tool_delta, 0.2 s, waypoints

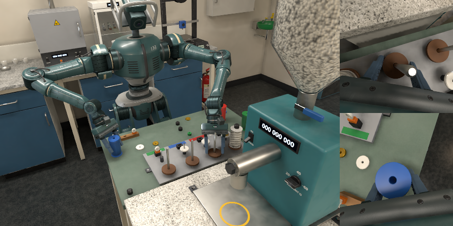R -284 666 877, 40 87 -29, -58 0 -82, 51. L 160 672 826, -4 87 -50, -100 0 9, 58. Base. Camera 709, -3 50 87, 100 5 0

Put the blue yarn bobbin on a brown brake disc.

R501500499500500500490 L500500501500500500490 B500500500
